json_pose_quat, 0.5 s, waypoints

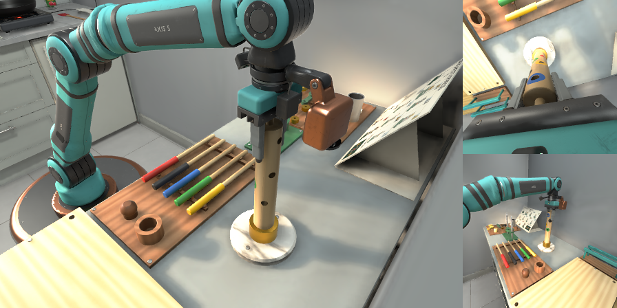R 890 201 255, 0 0 -100, -2 100 0, 46. Camera 1182 -145 580, -60 52 -61, 67 74 -2
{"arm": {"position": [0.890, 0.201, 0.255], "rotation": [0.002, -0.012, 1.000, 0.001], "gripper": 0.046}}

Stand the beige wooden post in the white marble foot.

{"arm": {"position": [0.891, 0.201, 0.254], "rotation": [0.000, -0.012, 1.000, -0.001], "gripper": 0.070}}
